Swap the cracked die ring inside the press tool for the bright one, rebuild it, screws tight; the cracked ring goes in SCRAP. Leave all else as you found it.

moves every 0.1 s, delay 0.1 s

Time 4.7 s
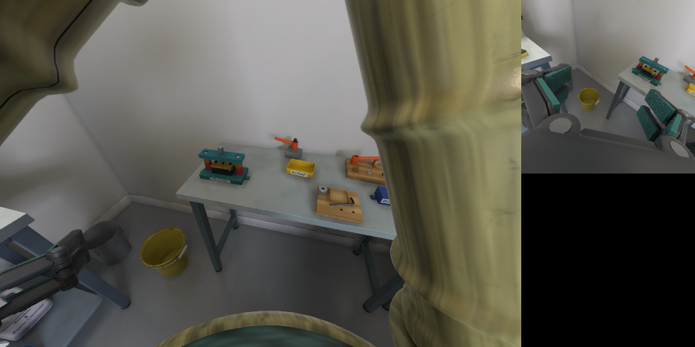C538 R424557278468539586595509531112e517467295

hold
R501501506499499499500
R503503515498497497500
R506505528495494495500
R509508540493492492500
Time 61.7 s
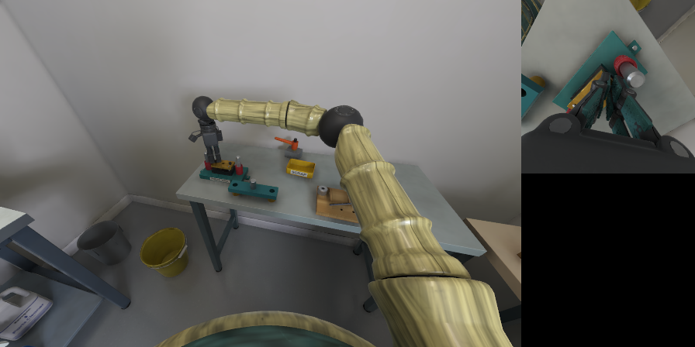C538 R450610418501600503457497590006e558550366

R500500500499450498500
R500500500499450499500
R500500500500449499500
R500500500500449498500
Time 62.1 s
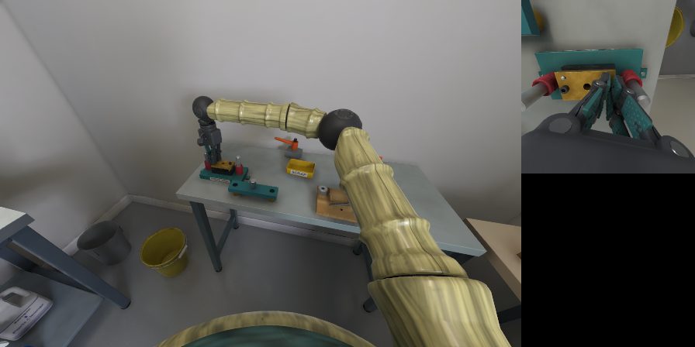C538 R450610418500600503403500525006e559552367

R500500500500450498500
R500500500500450498500e500509502
R500500500500450498500
R500500500499450498500
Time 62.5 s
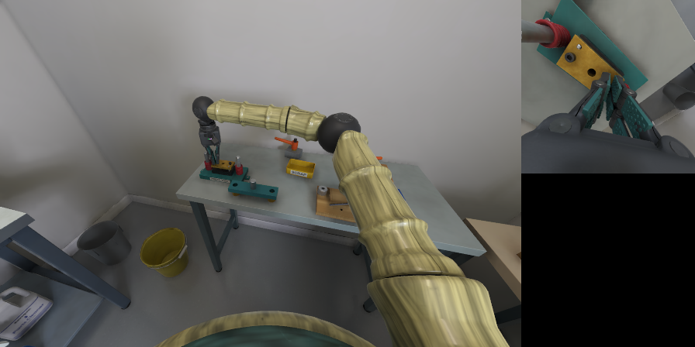C538 R450610418501600503408502460006e559556367

R500500500499451498500
R500500500500465499500
R500500500500485500500
hold
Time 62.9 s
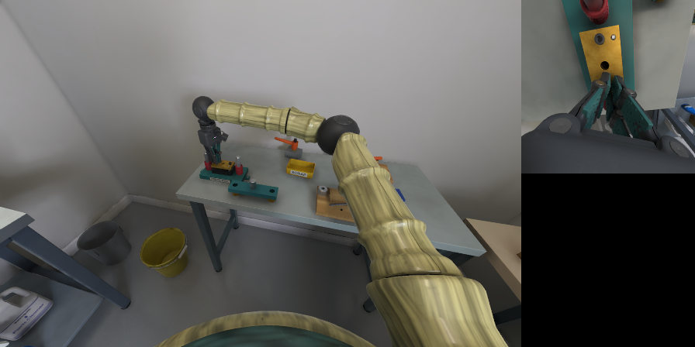C538 R450610419501600503440503420006e559557367

hold
R500500500500500500508
hold
hold
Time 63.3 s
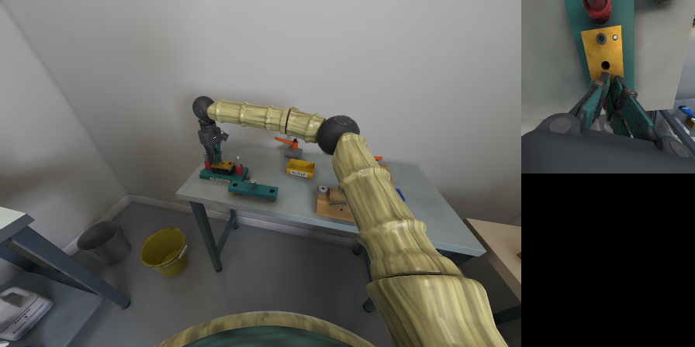C538 R450610419500600503440503420014e559557367

hold
R499500499501507500500
R499499499501526500500
R500499500500542501500
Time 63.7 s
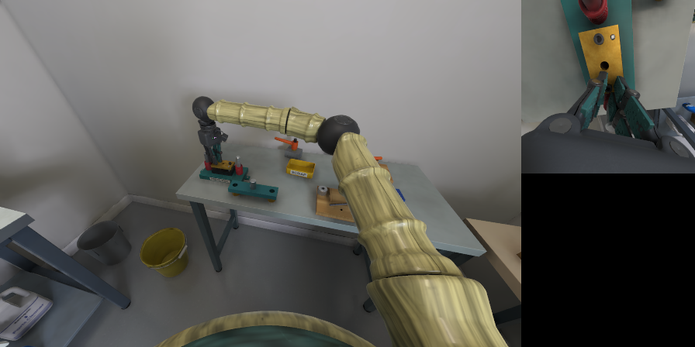C538 R450610418501600503427503432014e559556367

R500499500500549502500
R500500501500550502500
R500500500500550502500e500499500
R500500500500550501500
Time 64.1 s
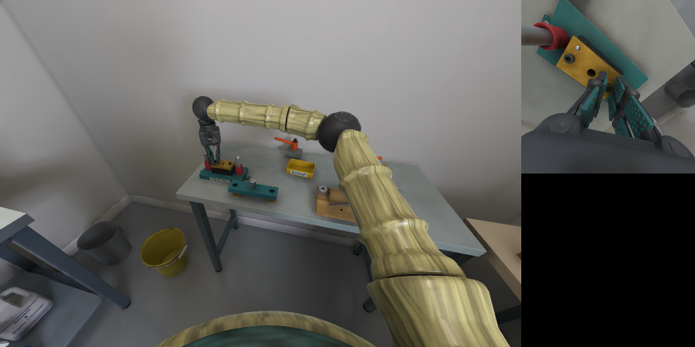C538 R450610419501600503401500511014e559554367

R500500500500551501500
R500499500500550502500
R500499499500550502500
R500499500500550501500
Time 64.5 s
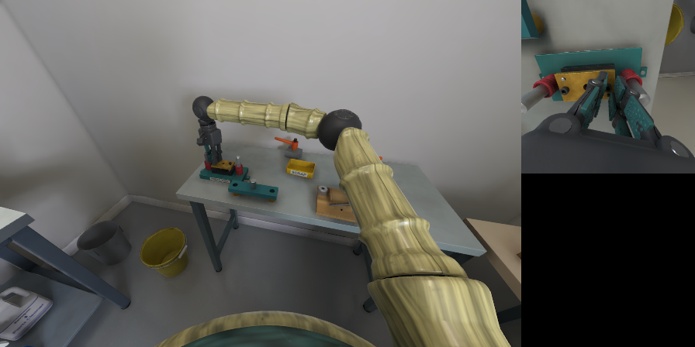C538 R450610418500600502436498577014e558551366

R499500500500550501500
R500500500500550501500
R500500501500550501500
R500500500500550501500e499496499
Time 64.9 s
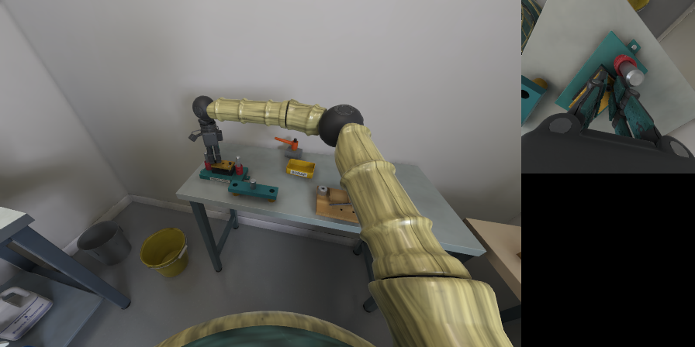C538 R450610419501600502497498600014e557548366

R500500499500550501500
R500499500500551501500
R500499500500550501500
R500500499500550501500
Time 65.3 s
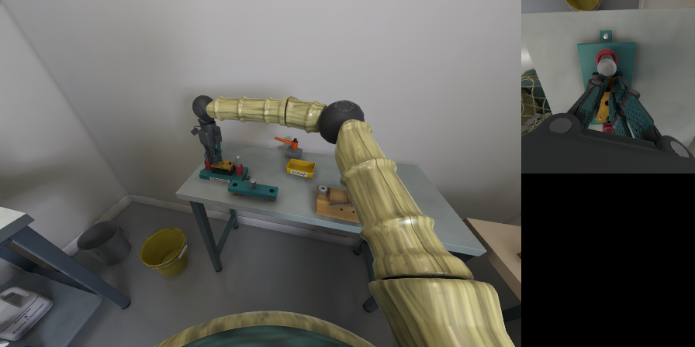C538 R450610419501600501568498574014e557545365

R500499500500550501500
R500499501500550501500
R499500500500550501500
R499500499500551500500
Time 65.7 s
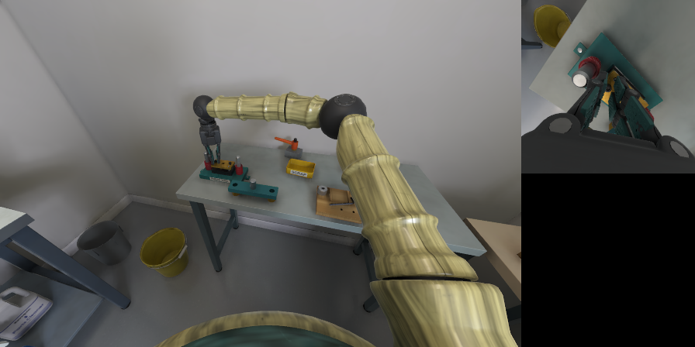C538 R450610419500600501600500496014e556540364

R500499499499552500500
R500501500500553501500e498492498
R500500500500553501500
R500500500500552500500
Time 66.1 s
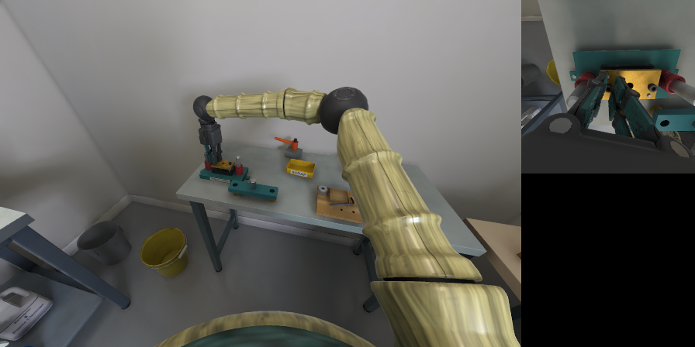C538 R450610419500600500573500432014e555536362

R499499499500546500500
R499500500500526500500
R501499501500508500495
hold
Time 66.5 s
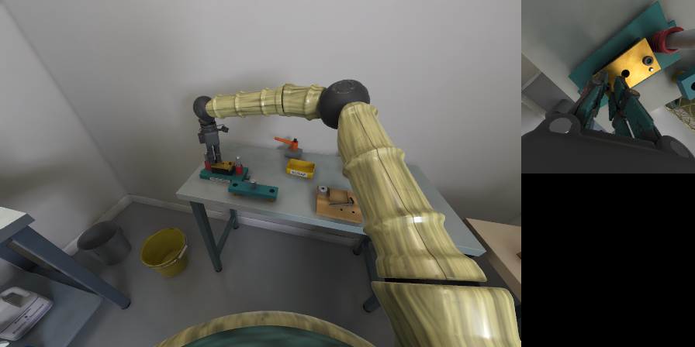C538 R450610419500600500538500408013e553533361

hold
hold
R500500500500499500500
R500500500500484500500
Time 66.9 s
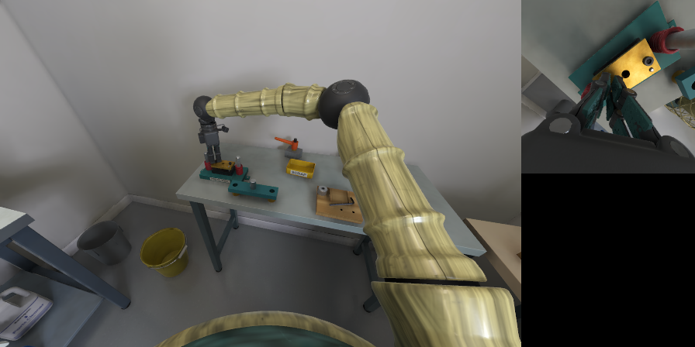C538 R450610418500600500539500408006e554533361

R500500500500462500500
R500500500500450500500
R500500500500448500500
R500500500500448500500
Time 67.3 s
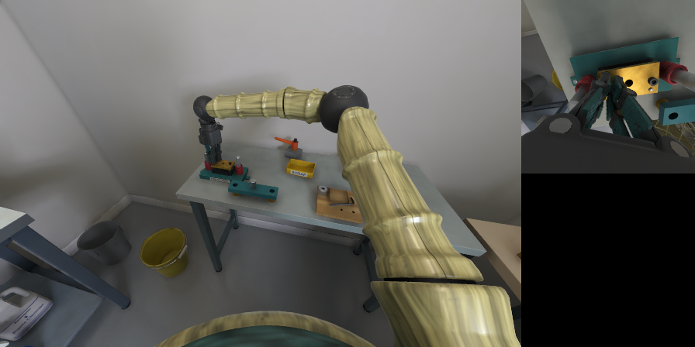C538 R450610419500600500588500452006e555537363

R499500500500449500500
R500500500500450500500
R500500500500450500500
R500500500500450500500
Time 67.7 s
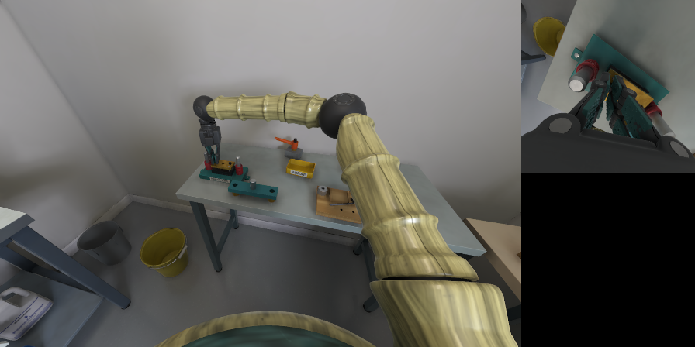C538 R450610419500600500596500527006e557542364

R500500500500450500500e502513504
R500500500500450500500
R500500500500450500500
R500500500500450500500
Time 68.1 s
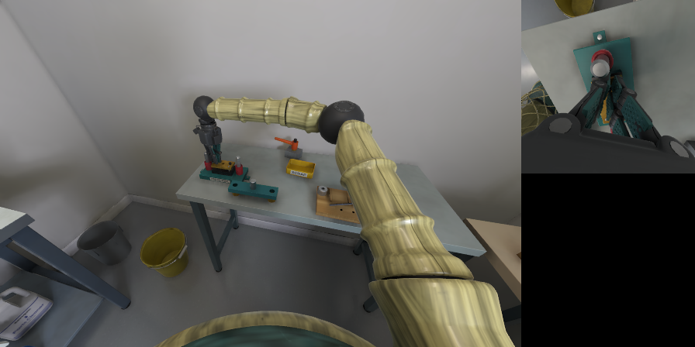C538 R450610419500600500542500591006e558547366

R500500500500450500500
R500500500500450500500
R500500500500450500500
R500500500500450500500
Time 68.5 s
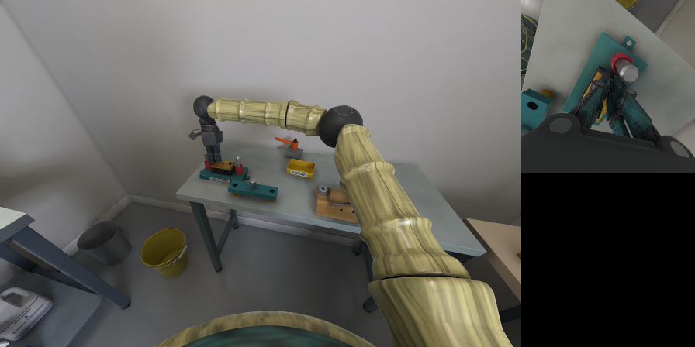C538 R450610419500600500477500597006e558550366

R500500500500450500500
R500500500500449499500e499510502
R500500500500449499500
R500500500500450500500
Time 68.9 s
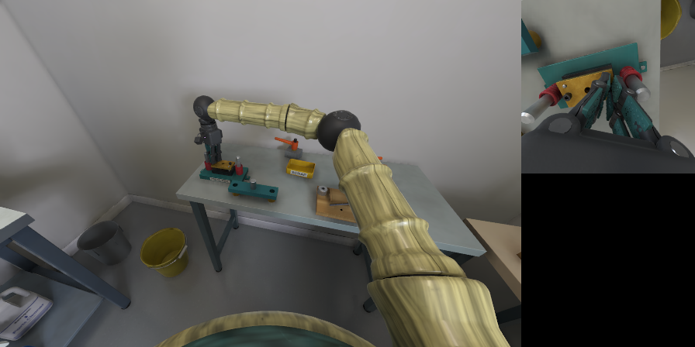C538 R450610419500600500411500545006e558554367

R500500500500450500500
R500500500500450500500
R500500500500450500500
R500500500500450500500
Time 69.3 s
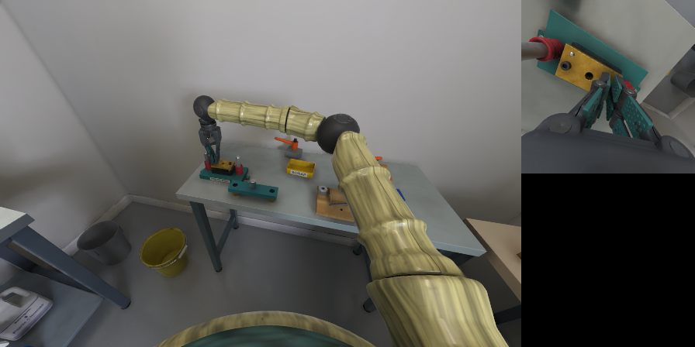C538 R450610419500600500404500471006e559556367

R500500500500450500500
R500500500500450500500
R500500500500463500500e500506501
R500500500500484500500
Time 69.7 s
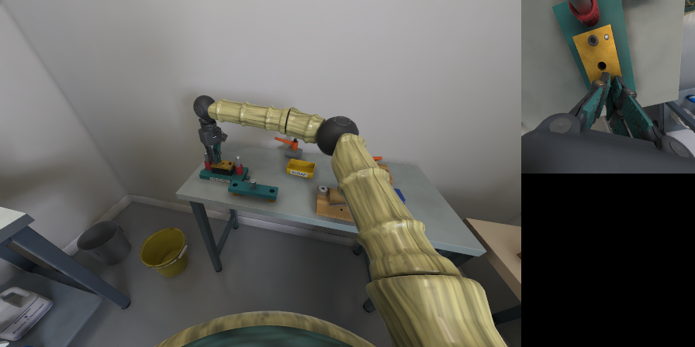C538 R450610419500600500439500421006e559558368

hold
hold
R500500500500500500507
hold
hold
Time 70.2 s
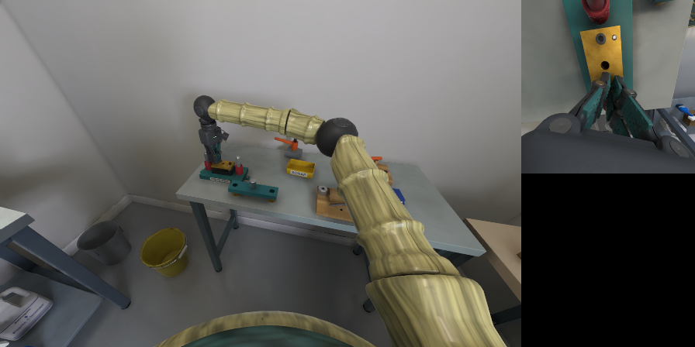C538 R450610419500600500439500420014e559558368

hold
R499499500500505500500
R499499500500523500500
R500500499500541499500
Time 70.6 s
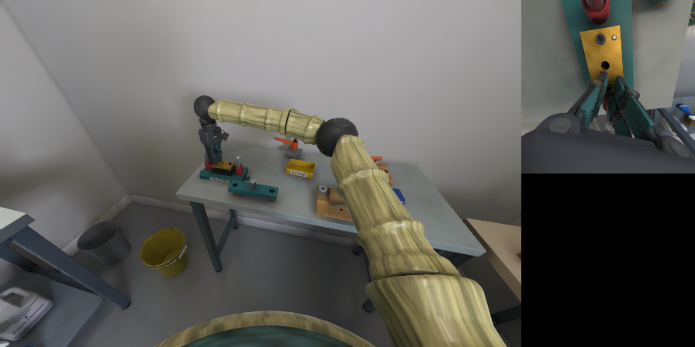C538 R450610419500600500433500425013e558558368

R500500499500549499500
R500500500500550500500
R500500500500550500500e502498499
R500499500500550500500
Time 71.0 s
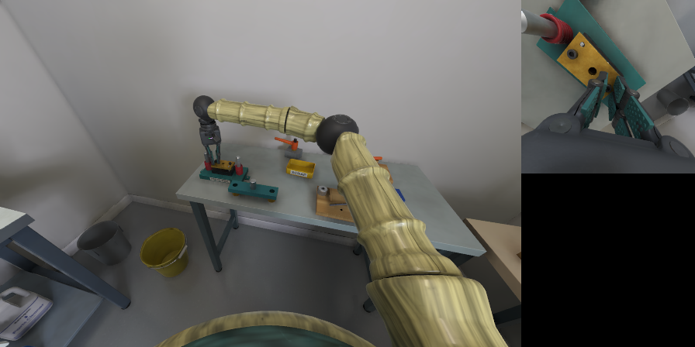C538 R450610419500600500401500489013e558556367

R499500500500551500500
R500499500500551500500
R500499499500550500500
R500500500500550500500
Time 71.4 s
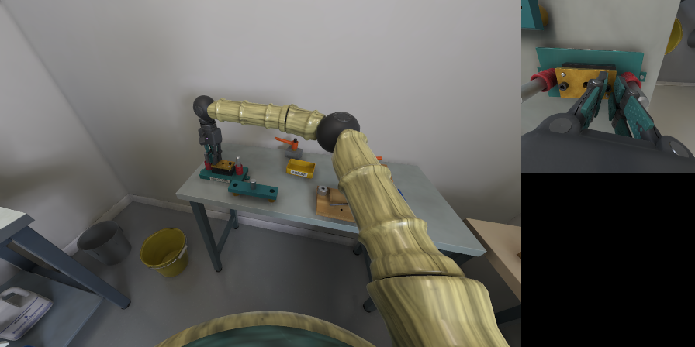C538 R450610419500600500427500569013e558553367

R500500500500550500500
R500499500500550500500e500495499
R500499500501550500500
R500501500500550500500
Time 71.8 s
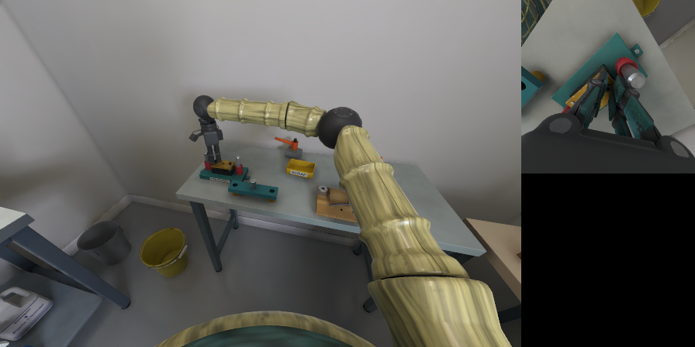C538 R450610419500600500496500600013e558550366

R500500500500550500500
R500499500500550500500
R500499500500550500500
R500500499500550500500
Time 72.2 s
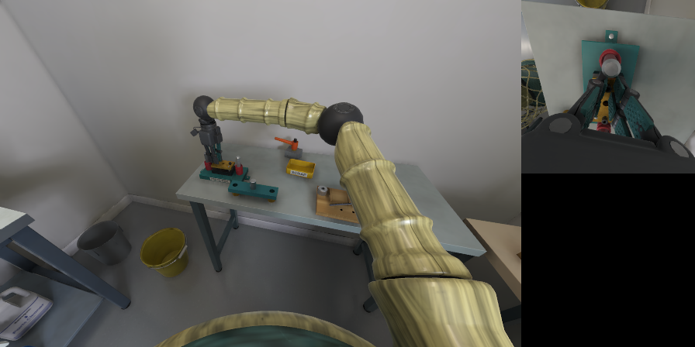C538 R450610419500600500559500581013e557546365

R500500500500550500500e499494498
R500499500500550500500
R500500500500550500500
R499499500501550500500
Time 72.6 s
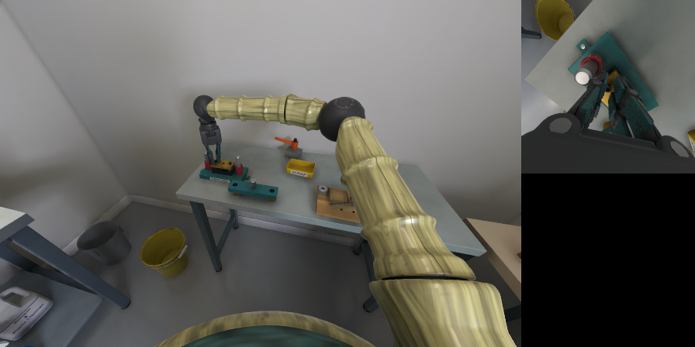C538 R450609419500600500598500517013e556542364

R499500499500550500500
R500499499500551500500
R500500500500552500500
R500499500500552500500
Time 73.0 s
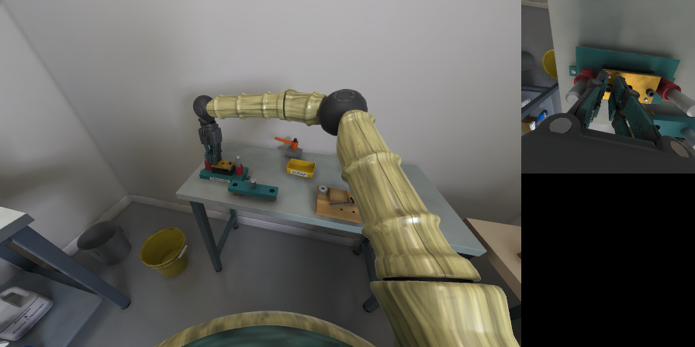C538 R450610419500600500576500435013e555536362

R500500499500549500500e497490497
R500500500500531500500
hold
R500500500500501500500
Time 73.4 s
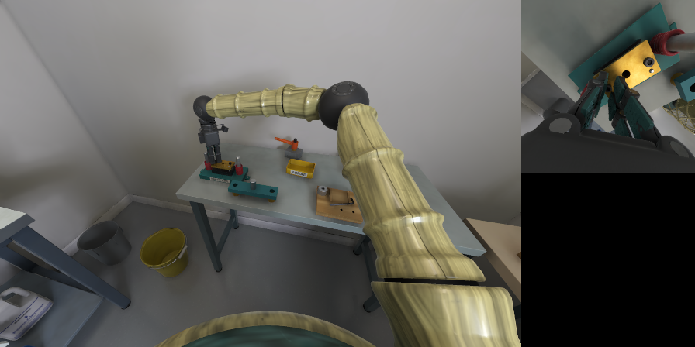C538 R450610419500600500539500408013e554534362

R500500500500500500494
hold
hold
hold
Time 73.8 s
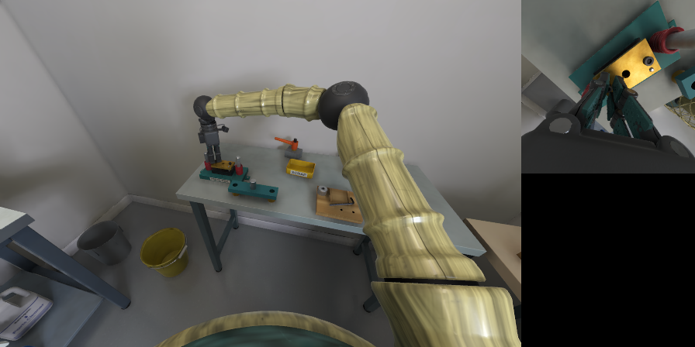C538 R450610419500600500538500408006e554534362

R500499500501496500500
R500499500501478500500
R500499500500459500500
R500499500500450500500
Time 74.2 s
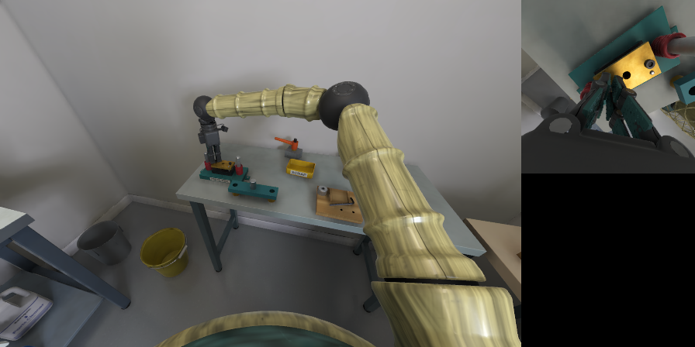C538 R450610419500600500559500419006e555536362

R500499500500449500500
R500499500500449500500
R500499500500448500500
R500499500500448500500
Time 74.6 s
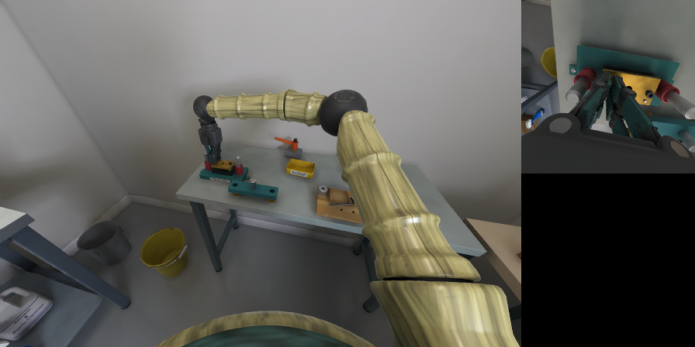C538 R450610419500600500600500494006e556541364

R500499500500448500500
R500499500500449500500e504513503
R500499500500449500500
R500499500500449500500
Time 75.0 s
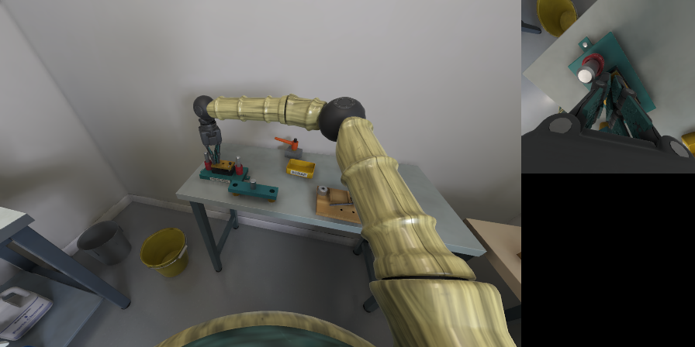C538 R450610418500600500575500566005e557546365

R500499500500448500500
R500499500500448500500
R500499500500449500500
R500499500500449500500
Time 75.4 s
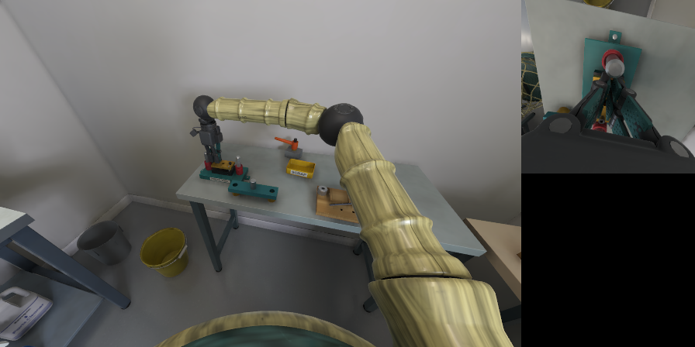C538 R450610419500600500506500600005e558549366

R500499500500448500500
R500500500500448500500
R500500500500449500500
R500500500500449500500e501510502
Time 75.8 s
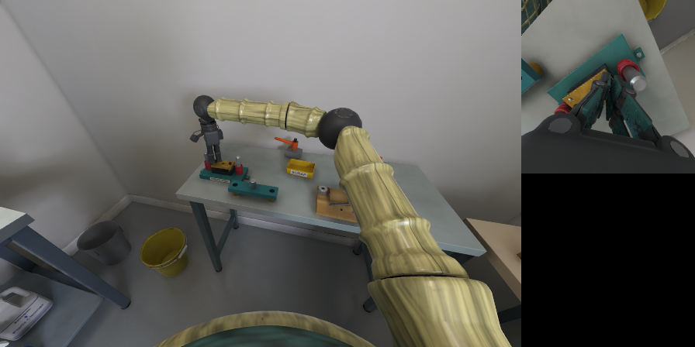C538 R450610419500600500441500581005e558552367

R499500500500448500500
R500500500500448500500
R500500500500449500500
R500500500500449500500
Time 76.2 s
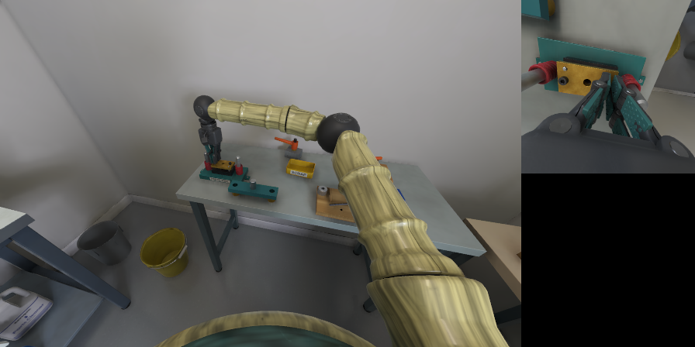C538 R450610419500600500401500515005e559556367

R499500500500449499500
R499499500501450500508
R500499500500466500500
R500500500500487500500
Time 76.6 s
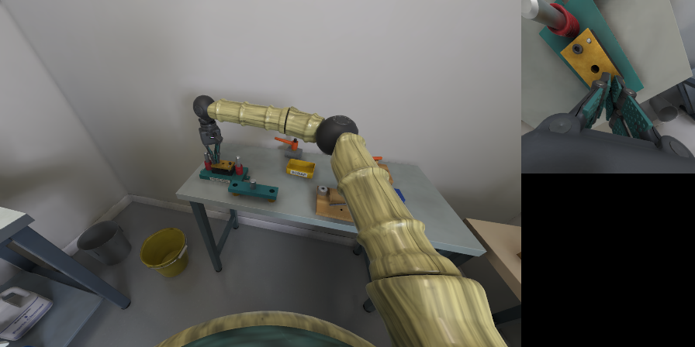C538 R450609419500600500417500444010e558557368

hold
R500500499
R500500499500500500500
hold
hold
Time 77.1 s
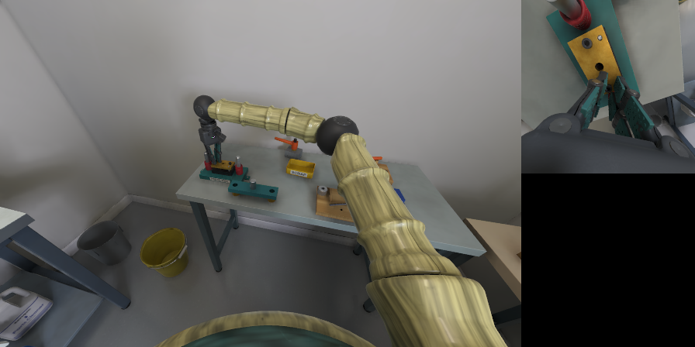C538 R450610419500600500420500440014e558557368

R500498500500520500500e500500500
R500498500500540500500
R500498500500547500500
R499497499500547500500
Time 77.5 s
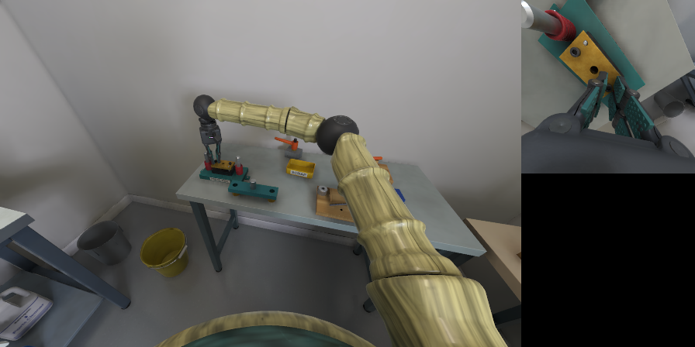C538 R450609419500600500401500484014e558556367

R499497500500547500500
R500498500500547500500
R500498500500547500500e500496499
R500497500500547500500
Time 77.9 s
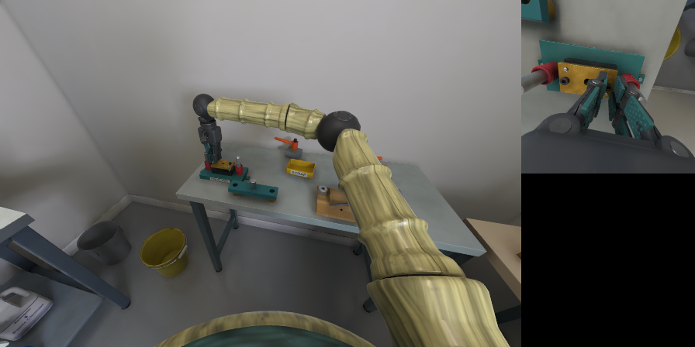C538 R450608419500600500415500553014e558553367

R500497500500547500500
R500497500500547500500
R500498499500547500500
R501498500500545500500
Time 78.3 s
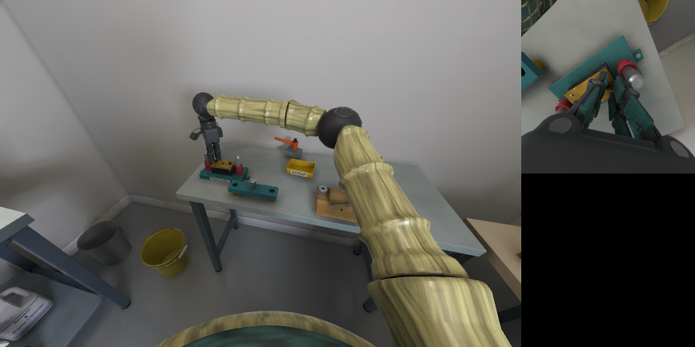C538 R450607419500600500471500596014e558549366

R508497498500535500500
R516496496500524500540
R521496495500519500540
R519499495500517500540
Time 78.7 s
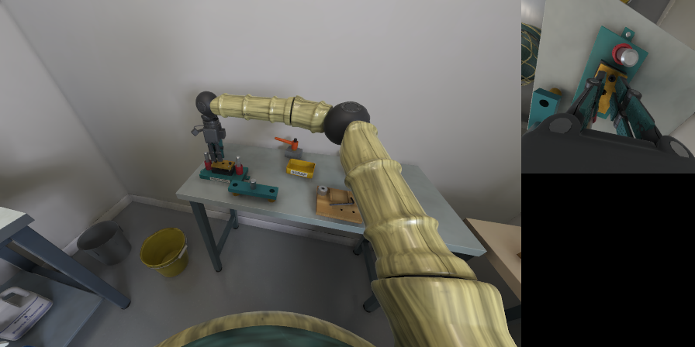C538 R456606417500600500514500599040e564546365

R511505497500510500528e513503500
R503509499
R500512500
R499512500
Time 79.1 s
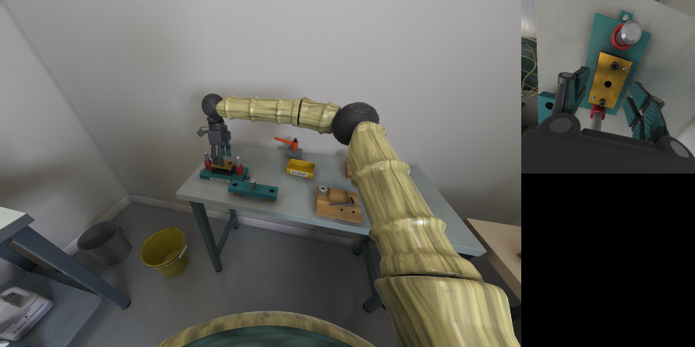C538 R459609416500600500522500597068e567548365

R500511500500500500500
R500510500
R500506500
hold
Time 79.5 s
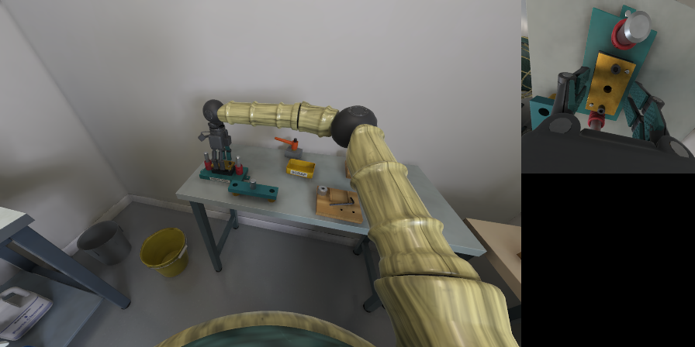C538 R459613417500600500522500597068e567550366

R499500499500500500460
R499500499500500500460
R500500500500500500460
hold
